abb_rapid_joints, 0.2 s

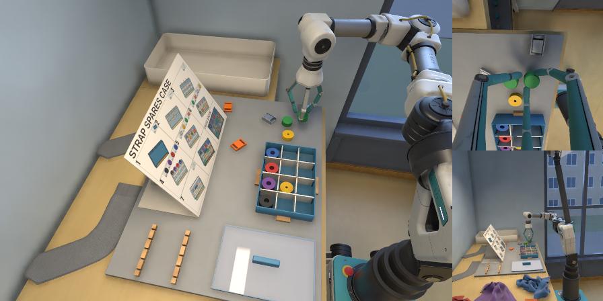R joints 98 100 -77 121 -85 99 51, 360 -434 59, 0 0 -100, -87 50 0, 34, tips 0 -20 198, 23 10 199, -23 10 199. Torso joints 202. Base. Camera 464 353 816, 14 -60 -79, -98 -18 -3
MoveAbsJ [98.3,99.9,-76.6,120.6,-84.6,98.7,51.0], vmax, fine, tool0;
g_MoveTo 34.3;
Set_thumb [0.0,-19.7,198.0];
Set_index [23.2,10.0,198.9];
Set_middle [-23.4,10.3,198.8];
Set_torso [201.6];
Set_base [0.0,0.0,0.0];

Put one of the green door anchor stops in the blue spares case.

MoveAbsJ [99.9,95.0,-72.4,121.8,-81.5,103.8,57.7], vmax, fine, tool0;
g_MoveTo 19.8;
Set_thumb [0.0,-19.8,198.0];
Set_index [14.6,8.8,197.1];
Set_middle [-15.0,8.8,197.3];
Set_base [0.0,-0.1,0.0];
